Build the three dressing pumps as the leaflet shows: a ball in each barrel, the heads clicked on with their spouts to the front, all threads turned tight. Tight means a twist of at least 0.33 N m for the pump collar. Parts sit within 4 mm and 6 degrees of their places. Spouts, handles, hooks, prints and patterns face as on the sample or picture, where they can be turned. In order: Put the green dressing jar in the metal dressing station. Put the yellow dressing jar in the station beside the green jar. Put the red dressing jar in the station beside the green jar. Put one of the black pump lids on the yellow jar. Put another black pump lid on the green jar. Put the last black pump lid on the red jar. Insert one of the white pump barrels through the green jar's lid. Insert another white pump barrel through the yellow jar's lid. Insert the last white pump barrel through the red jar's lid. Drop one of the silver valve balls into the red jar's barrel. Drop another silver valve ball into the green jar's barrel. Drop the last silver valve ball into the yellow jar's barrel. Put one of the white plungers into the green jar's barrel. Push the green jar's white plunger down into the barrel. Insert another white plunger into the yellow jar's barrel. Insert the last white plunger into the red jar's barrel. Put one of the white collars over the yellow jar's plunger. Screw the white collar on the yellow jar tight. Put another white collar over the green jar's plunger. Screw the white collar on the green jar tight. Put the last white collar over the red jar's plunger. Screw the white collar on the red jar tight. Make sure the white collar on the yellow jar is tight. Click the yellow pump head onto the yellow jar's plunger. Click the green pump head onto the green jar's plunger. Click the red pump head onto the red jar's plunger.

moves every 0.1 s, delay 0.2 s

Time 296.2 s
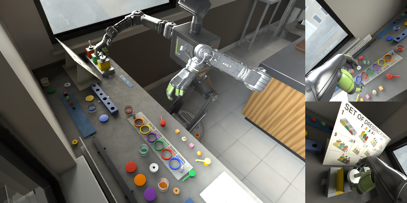C547 R402703558501600505400501501039t515518624i524572625m506573625r490543556l478542551e469653620 L529653407501600500584500555058t515489624i524417625m507417625r490460566l478461560e619636410

R501500501501550500500
R501500501501549500500
R501500501501549500500
R502501501501549500500e489492457
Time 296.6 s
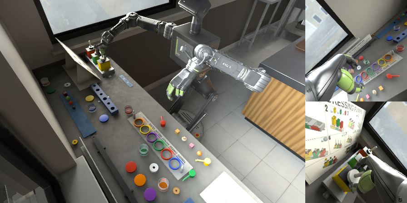C547 R402704558504600503427501568039t515518624i524572625m506573625r490543556l478542551e460651605 L529654407501600500584499555058t515489624i524417625m507417625r490460566l478461560e619636410

R502501501500548500500e492483457
R502500501500540500500e495486463
R502499501500530499500t502520496i499490498m500490498e497493471
R502498500500517499500t501507499i500497499m500497499
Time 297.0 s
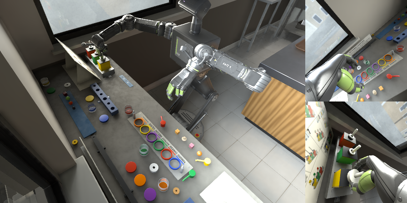C547 R402704558505600500491501600039t515519624i524572625m506573625r490543556l478542551e455648587 L529653407501600500584500555058t515489624i524417625m507417625r490460566l478461560e619636410

R501497499500504500500t500499500i500501500m500501500
R500497499500489500500t500497500i500503500m500503500
R500497499500476500500t500495500i499504500m500504500
R502498500500463499500t500491500i499510500m500510500r500500503l501498504e505490525
